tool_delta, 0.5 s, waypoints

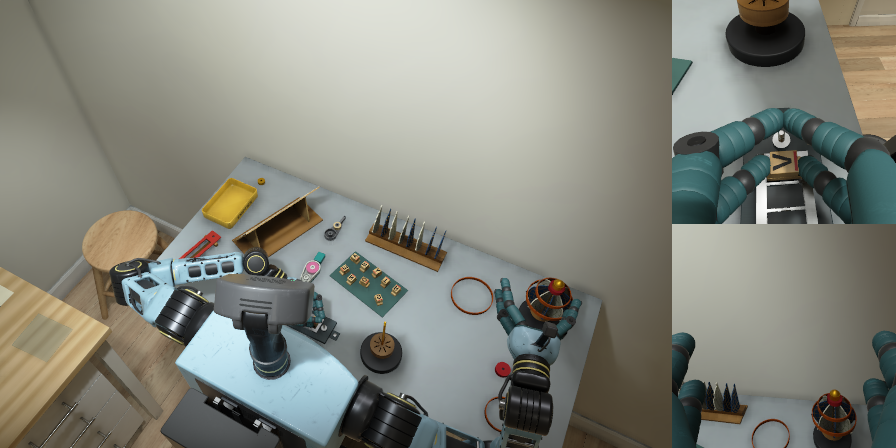R 363 908 495, 30 9 95, 95 7 -30, 112, tips 19 -66 131, 19 66 131, -19 66 131, -19 -66 131. L -68 1311 666, 69 58 -44, -54 0 -84, 0, tips 19 6 130, 19 -7 130, -19 -16 131, -19 17 130. Base. Camera 1366, -1 80 60, 100 1 0

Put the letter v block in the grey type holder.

R500500500500500500500 L492500505500500500500t500499499i500503499m500504499r500496499 B500500500
